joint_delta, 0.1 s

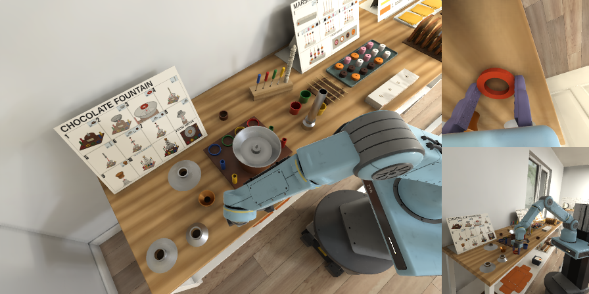R joints -1 54 3 87 -16 46 -28, 641 34 792, 0 0 -100, -38 92 0, 51. Torso joints 489. Camera 659 190 1555, 4 -50 -87, -100 4 -7

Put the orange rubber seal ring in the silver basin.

R503496503501501502497490
